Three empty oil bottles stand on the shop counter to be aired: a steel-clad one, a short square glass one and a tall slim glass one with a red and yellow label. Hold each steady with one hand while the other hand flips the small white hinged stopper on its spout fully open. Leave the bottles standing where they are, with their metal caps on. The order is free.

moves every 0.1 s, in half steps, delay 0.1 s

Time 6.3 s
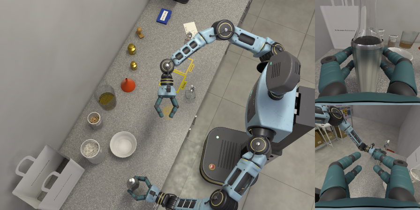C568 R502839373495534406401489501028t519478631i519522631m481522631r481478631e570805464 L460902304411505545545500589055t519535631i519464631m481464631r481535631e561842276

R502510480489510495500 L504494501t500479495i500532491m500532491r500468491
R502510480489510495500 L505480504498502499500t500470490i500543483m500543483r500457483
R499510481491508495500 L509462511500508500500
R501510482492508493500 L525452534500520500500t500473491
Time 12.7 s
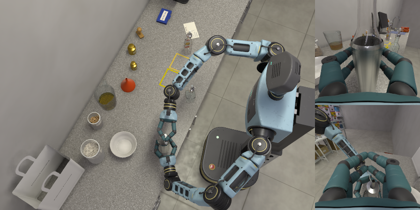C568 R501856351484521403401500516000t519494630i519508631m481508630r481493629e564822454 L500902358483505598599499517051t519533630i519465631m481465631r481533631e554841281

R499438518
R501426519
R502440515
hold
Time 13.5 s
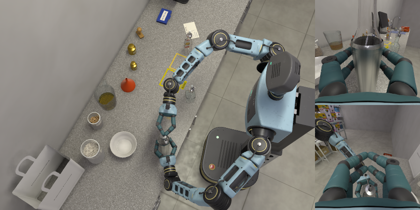C568 R500844354484521404401500516000t519494630i519508631m481508630r481493629e565814456 L499902358483505598599500517051t519533630i519465631m481465631r481533631e554841281

L501480498500498500500
L496464493500492500500
L480452469500480500500
L463456441500468500500t500474493
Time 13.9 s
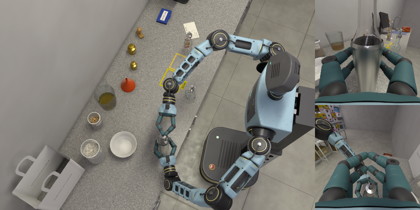C568 R500844354484521403401500516000t519494630i519508631m481508630r481493629e565814456 L498899357481506598598499519051t519533630i519465631m481465631r481533631e555840280

L448468416499458502500
L439482403499452502500
L432492399500450500500
L430498396500450500500
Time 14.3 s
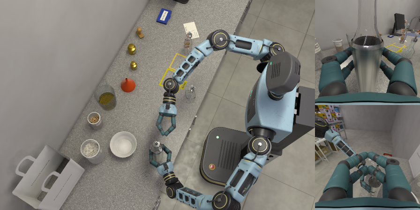C568 R500844353484521404401500516000t519494630i519508631m481508630r481493629e565814456 L489895344458506591591500542051t519533630i519465631m481465631r481533631e562838274

L430498396500450500500
L430498396500448500500e503498497
L430496396499448502500
L430498396499448502500
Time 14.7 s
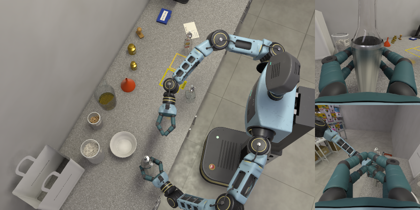C568 R500844354484521404401500516000t519494630i519508631m481508630r481493629e565814456 L476895326435506575576499565051t519533630i519465631m481465631r481533631e566837272

L432502399499448502500
L434508404500450500500
L449522427500460500500
L467532451500470500500
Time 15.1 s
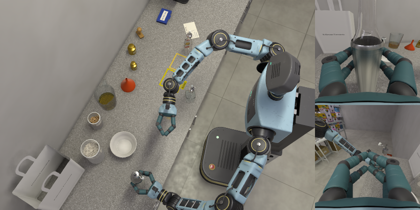C568 R500844353484521404401500516000t519494630i519508631m481508630r481493629e565814456 L464896309416505554554500584051t518533630i519465631m481465631r481533631e565838272

L484534475
L495528490
L500516500
hold
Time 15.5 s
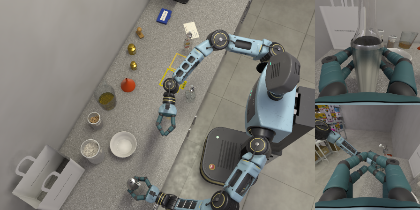C568 R500844354484521404401500516000t519494630i519508631m481508630r481493629e565814456 L460902303411505546546499589051t518533630i519466631m481465631r481533631e562841275

hold
hold
hold
R520512531500506500500t500501500i500497499e511488532 L504500501t500480495i500533489m500534489r500468489
R540524562499514502500t500492502i500507501m500508502r500492502e521492577 Lt500493499i500512498m500512498r500489498
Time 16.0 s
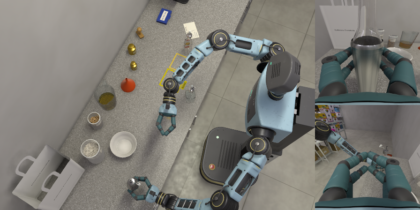C568 R500844354484521404401500516000t519494630i519508631m481508630r481493629e565814456 L460902304411505546546500589051t519533630i519466631m481465631r481533631e561842276

R557536592498522501500t500474502i500525502m500525502r500475503e537504617 Lt500501500i500499500m500499500r500501500
R565542606498524501500t500463501i500535501m500535502r500464502e547532632 L505500504498498499500t500503500i500497500m500497500r500503500
R567546611498524501500t500470499i500531499m500530500r500468500e557550631 Lt500505500i500495500m500495500r500505500
R569548612499524502500t500482498 L506498500t500517500i500484500m500484500r500517500
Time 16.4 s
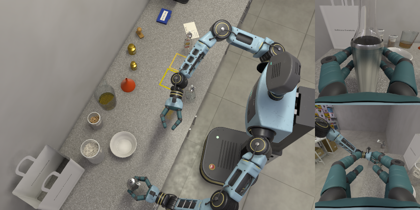C568 R507849366474520405404499526036t519473633i519525633m481526632r481475632e570814472 L461902304411505545546500589056t519535630i519463631m481463631r481535631e561842276

R572548611499526502500 L524494488t500515500
R572548611499526502500 L547490481t500510500i500490500m500490500r500511500
R573548613498526501500i500502500 L583486479500504500500i500497500m500497500
R573548615497526503500 L610478488498506499500
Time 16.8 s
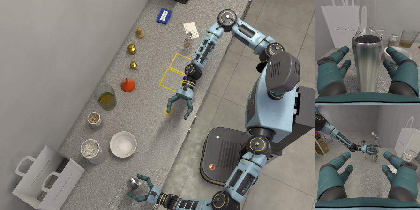C568 R517857384460519410409499541073t519455631i519544631m481544631r481456631e583826493 L463902302411506545545500589084t519550631i519450631m481450631r481549631e564841274

R572550617497526503500 L614472525496510499500
R572550617499528504500 L602468565497514497500
R572552619498528501500 L580466603497516497500
R570552618498528501500 L564466623497516497500
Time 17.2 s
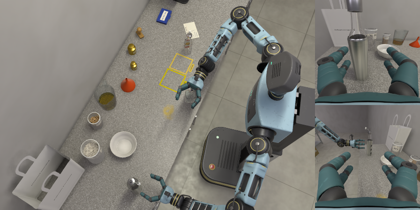C568 R528865403446517417416498554074t519455631i519545631m481544631r481455631e605840507 L480898304413508548548501588084t519550631i519449631m481449631r481550631e576835266

R568552616498528501500 L554468630495516496500
R567552613499526502500 L550470629495516496500
R564554615499526502500 L550470629495518496500
R562556616499526502500 L551468632497518495500
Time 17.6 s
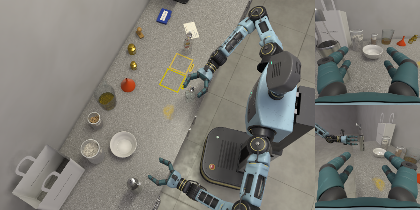C568 R539873422433515427426499567074t519455631i519545631m481545631r481455631e632845511 L490893324417511554555502584084t519550631i519450631m481449631r481550631e581833265

R554558622499528504500 L552468634497518495500
R542558627499530504500 L552468636495516494500
R530558632499532504500 L552468634495516496500
R523558634499532504500 L552468634495516496500
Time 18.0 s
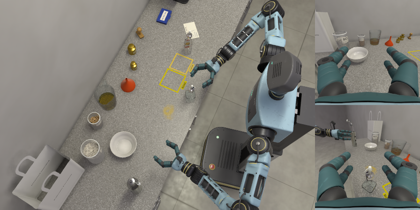C568 R548882442424514437436498577074t519455631i519545631m481545631r481455631e644833512 L498888346422514561562502578084t519550631i519450631m481449631r481550631e578834265

R519560635499530504500 L552468634495518496500e442514527
R517560634499530502500 L552468634495518496500e429512537
R518560632498530501500 L553468632495516496500
R518560630498530501500 L553470632495516494500
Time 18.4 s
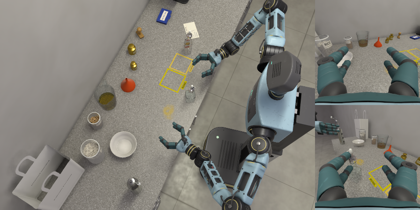C568 R551892464414512450450498587074t519455631i519545631m481545631r481455631e645828512 L506883369428518568569503572084t519550631i519450631m481449631r481550631e570836269

R516560630497530503500 L553470632495516494500
R517560628499530504500 L553468632495516494500
R517558626499530502500 L553468632495516496500e397486601
R518558624499530502500 L553468632495516496500e396464622
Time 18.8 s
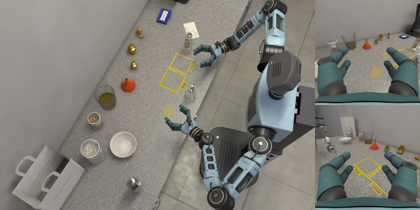C568 R553901485407510465464499593074t519455631i519545631m481545631r481455631e645831511 L514879391435522573575503566084t519550631i519450631m481449631r481550631e555838280

R516558623498530501500 L553470632495516496500e400440644
R516556623498528501500 L552470630495516496500e417422657
R514552615498526501500 L552470630495514496500e436414663
R514546602499524502500 L551468625495514496500e460412659
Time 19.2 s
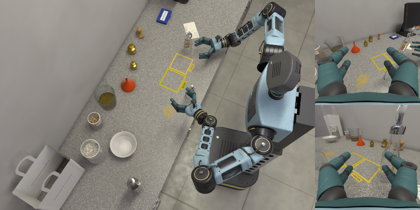C568 R555911506403509479479500598074t519455631i519545631m481545631r481455631e646839510 L523874413442525578581502559084t519550631i519450631m481449631r481550631e538831302

R510534572499520502500 L539476595495510496500e481430624
R507518540 L524484553
R504506514
hold
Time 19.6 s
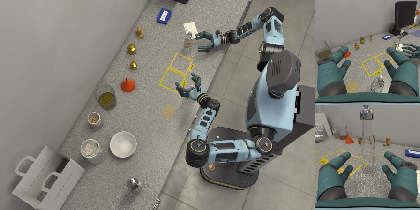C568 R557917520401508490490501599074t519455631i519545631m481545631r481455631e646846509 L530870431448528580584503554084t519550631i519450631m481449631r481550631e533819323

L502498494
hold
hold
hold
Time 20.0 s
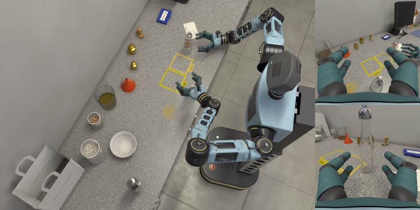C568 R557917520401508491491500600074t519455631i519545631m481545631r481455631e647847509 L530870431448529581584502554084t519550631i519450631m481449631r481550631e533818324

R501498496 L503498497
hold
hold
hold
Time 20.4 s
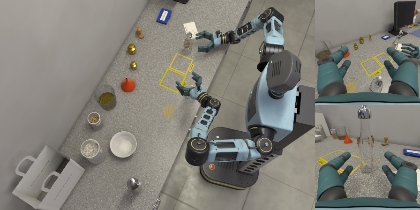C568 R557917521401508491491501600074t519455631i519545631m481545631r481455631e647847509 L530869432448529581584502554084t519550631i519450631m481449631r481550631e533818324

R501500498
hold
hold
R476500495t500505500i500495500m500495500r500505500 L504498501500502500500t500489501i500509500m500509500r500490500
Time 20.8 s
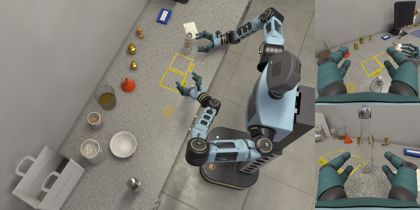C568 R557918521401508491491501600074t519455631i519545631m481545631r481455631e646847509 L530869431448529581584502554084t519550631i519450631m481449631r481550631e533818324

R450502492502500499500 L505498504t500487501i500511500m500511500r500488500
R428504489t500505500i500495500r500505500e477534493 L509496513t500487500i500511500m500511500r500488500
R424506490t500505500i500495500m500495500r500505500 L510496522500502500500t500489500i500511500m500511500r500488500
R438504492t500505500i500495500m500495500r500505500 L517496536500504500500t500488500i500511500m500511500r500488500e501484546
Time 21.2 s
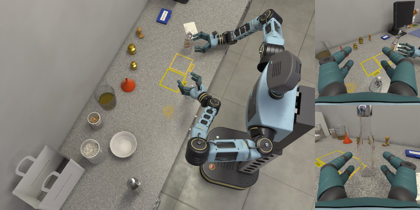C568 R551918520401508491491500600066t519459631i519541631m481541631r481459631e645850508 L531869432449529581585502553064t519539631i519458631m481458631r481540631e533818325

R456502493t500505500i500495500m500495500r500505500 L521494548499508498500t500488500i500512500m500512500r500488500e506472558
Rt500505500i500495500m500495500r500505500 L526492560499508498500t500495500i500512500m500512500r500488500e508472567
Rt500505500i500495500m500495500r500505500 L530490567497510497500t500494500i500507500m500507500r500495500e509478567
Rt500505500i500495500m500495500r500505500 L533490572497510497500i500506500m500506500r500495500e517472578
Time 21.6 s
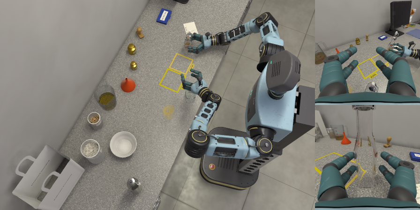C568 R542919519401509491491500600055t519465631i519536631m481536631r481464631e642855507 L533869440452530582587502550039t519526631i519471632m481471632r481528631e534815333

Rt500501500i500495500m500495500r500505500 L532490576497510497500t500496499i500504499m500504499r500496499e521470579
Rt500499500i500495500m500495500r500505500 L533490579499510498500t500492498i500512497m500513497r500487497e525474580
R501498498i500495500m500495500r500505500 L535490581499510498500t500500499i500502500m500502500r500499500e529476579
Ri500495500m500495500r500499500 L535488581499510498500t500501500e535474579
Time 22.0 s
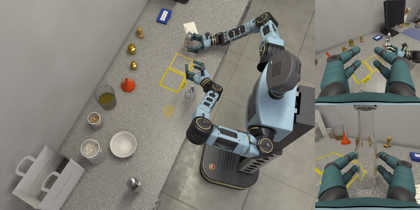C568 R541919519401509491491500600047t519468631i519531631m481530631r481469631e642855507 L538867453457532584589501545027t519521631i519478631m481478631r481521631e537811346

Ri500495500m500499500r500499500 L535490579497510497500m500496501
Rt500505499i500492498m500492498r500508498 L534490577497510497500t500502501
R501496496t500517496i500477493m500476492r500526493 L533490572497510497500i500499500
R502480492500502500500t500526492i500464484m500463483r500540484 L529488565499510498500
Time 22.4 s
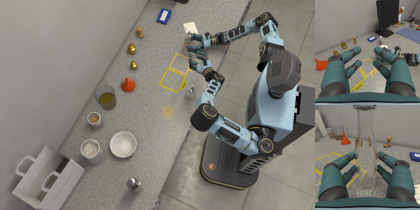C568 R541919519401509491491500600043t519468631i519527631m481527631r481469631e642855507 L544866467462534586592501540028t519522631i519478631m481478631r481522631e542807359

R504464485500506500500t500527491i500461480m500460480r500542480 L525490557498508499500
R511454455499518502500t500525491 L521492544500508500500
R518454418501530502500 L518494532500506500500
R527470381500540500500r500541481 L513494518
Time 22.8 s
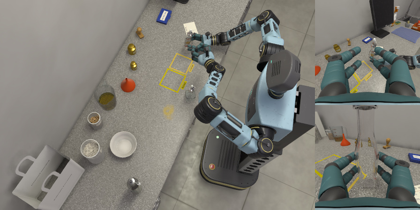C568 R542915517401509495495500600037t519472630i519525631m481526631r481472631e644850508 L548865478466536587593501536029t519523631i519478631m481477631r481522631e547807366

R530484361500544500500 L508498509
R533500358501548498500e516558475 L503510503
R531512365501546498500 L502526501
R524526397501536498500 L502538499
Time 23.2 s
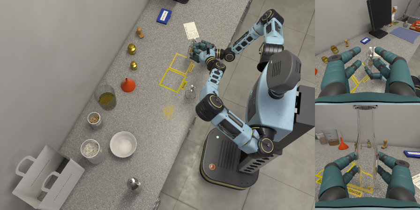C568 R546912497402508519519500598037t519472630i519525631m481526631r481472631e648851507 L550865481468536588594500534029t519523631i519478631m481477631r481522631e548808368

R516536430501524498500 L502544499
R509536463 L503540497
R505530483 L503534497
L501520496
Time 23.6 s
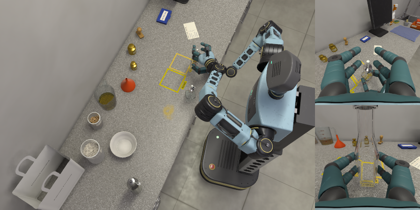C568 R549917484407509536536500593037t519472630i519525631m481526631r481472631e649865500 L550872481468536588594500534029t519523631i519478631m481477631r481522631e547813370

hold
L501502496
L503500497
hold
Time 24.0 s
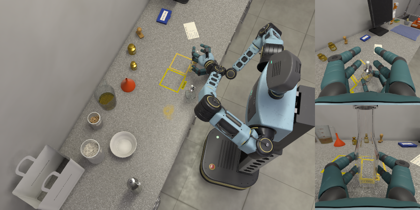C568 R549919484407509536536500593037t519472630i519525631m481526631r481472631e649867499 L549875481468536588594500534029t519523631i519478631m481477631r481522631e547815371

R501500498
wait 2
L501498496
hold
L500498494
hold
L501498496
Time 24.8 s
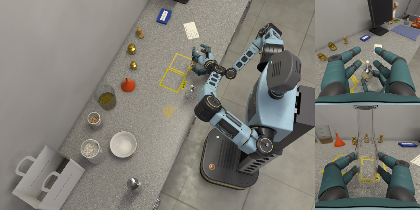C568 R549919484407509536536500593037t519472630i519525631m481526631r481472631e649867499 L550875481468536588594500534029t519523631i519478631m481477631r481522631e547815370

hold
hold
L500512506t500495500i500505500m500505500r500495500
L499526512
L500542515t500495500i500505500m500505500r500495500
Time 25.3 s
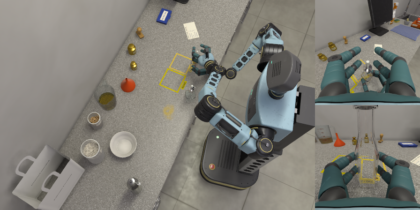C568 R549919484407509536536500593037t519472630i519525631m481526631r481472631e649867499 L549875481468536588594500534028t519522631i519478631m481478631r481522631e547815371

L499546510t500495500i500505500m500505500r500495500
L501540504t500495500i500505500m500505500r500495500
L500528500500500500500t500495500i500505500m500505500r500495500
Lt500495500i500505500m500505500r500495500
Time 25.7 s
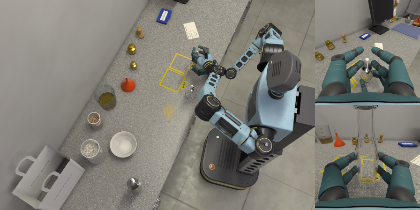C568 R549919484407509536536500593037t519472630i519525631m481526631r481472631e649867499 L549882484468536588594500534015t519515631i519484631m481484631r481516631e548821373

Lt500495500i500505500m500505500r500495500
Lt500495500i500505500m500503500r500495500
Lt500495500i500505500m500500499r500499500
Lt500495500i500505500
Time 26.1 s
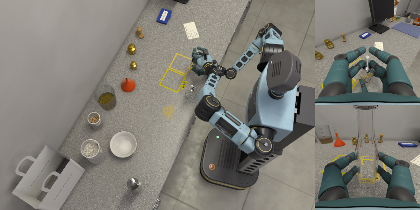C568 R549919484407509536536500593037t519472630i519525631m481526631r481472631e649867499 L549884484468536588594500534003t519509631i519490631m481487632r481511632e548823374

Lt500498499i500503499m500506498r500495498
L501496498t500491495i500515492m500519492r500482492
L501494496t500488493i500519489m500523490r500478489
L501490496t500495497i500508495m500512495r500488495
L503486497t500500499i500501499m500506498r500494498
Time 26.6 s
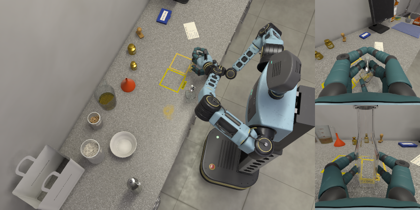C568 R549919484407509536536500593037t519472630i519525631m481526631r481472631e649867499 L549884484468536588594500534000t519505630i519494630m481489631r481510631e548822374

L503480497t500501500
L503476497
L501472496
L501470496
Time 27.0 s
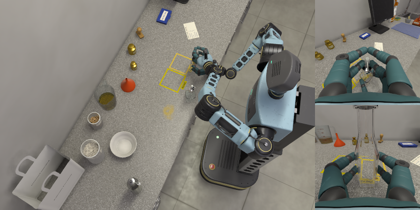C568 R549919484407509536536500593037t519472630i519525631m481526631r481472631e649867499 L549882484468536588594500534000t519507630i519493630m481488631r481511632e548821373

L502470492
L506472485
L509480476t500498500e490488485
Rt500524492m500460479r500541480 L513486468i500503499
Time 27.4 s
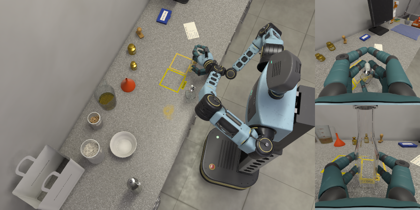C568 R549919484407509536536500593037t519472630i519525631m481526631r481472631e649867499 L549877483468536588594500534000t519507630i519493630m481491631r481509631e548817372

L513492464t500498499
L513498464t500498499
L511504470t500498499i500504499
L511508478
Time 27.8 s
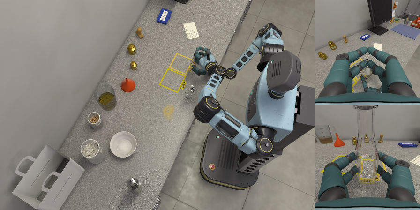C568 R549919484407509536536500593037t519472630i519525631m481526631r481472631e649867499 L551876478468536588594500534000t519506630i519493630m481493630r481506630e546815369

L506508485
L504502493
L500484500
L497464510
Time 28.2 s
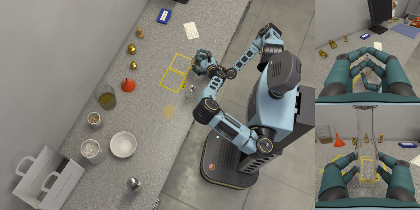C568 R549919484407509536536499593037t519472630i519525630m481526631r481472631e649867499 L552877475468536588594500534000t519507630i519493631m481493630r481506630e545816368

L494438515
L496426515
L497440510
hold
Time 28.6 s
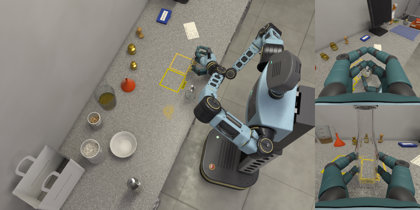C568 R549919484407509536536500593037t519472630i519525631m481526631r481472631e649867499 L551869478468536588594500534000t519507630i519493631m481493630r481506630e546810368

hold
hold
hold
hold
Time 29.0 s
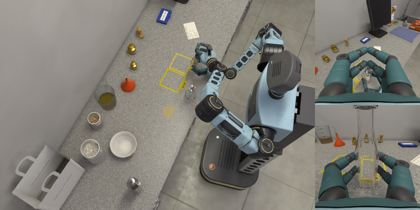C568 R549919484407509536536500593037t519472630i519525631m481526631r481472631e649867499 L551865479468536588594500534000t519507630i519493631m481493630r481506630e547807367

R502482501500498500500 L503498497
R500466508500494500500
R492454541501482502500
R484456577501470502500
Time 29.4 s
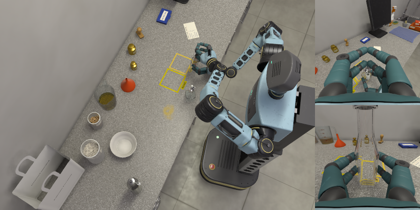C568 R549916485407510534534500594037t519472630i519525631m481526631r481472631e649865500 L551865479468536588594500534000t519507630i519493631m481493630r481506630e547807367

R476470610501460502500
R473482630500454500500
R472498638500452500500
R476508633501456498500
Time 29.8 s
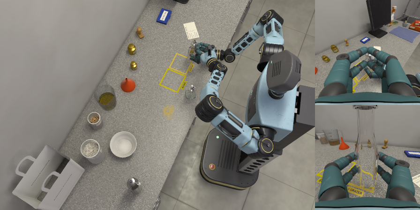C568 R545912502401508512512500599037t519472630i519525631m481526631r481472631e647850507 L551865479468536588594500534000t519507630i519493631m481493630r481506630e547807367

R484524604501466496500
R491536566501476496500
R495538530
R500530508
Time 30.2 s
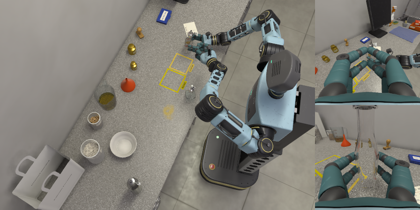C568 R542916518401509492492499600037t519472630i519525631m481526631r481472631e644851508 L551865479468536588594500534000t519507630i519493631m481493630r481506630e547807367

R501516498
hold
hold
hold
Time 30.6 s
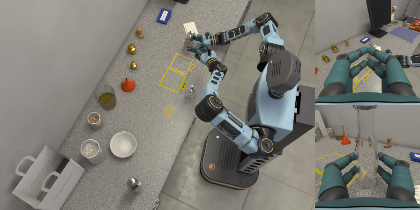C568 R541919519401509491491499600037t519472630i519525631m481526631r481472631e642855507 L551865478468536588594500534000t519507630i519493631m481493630r481506630e547807367

hold
R501498498
Rt500523493
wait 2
R503500497t500520494i500466484m500465483r500536484 L500500494498498499500
R503502497t500509499i500485496m500484496r500516496 L499500489499496498500t500501500i500500499m500499500r500501500
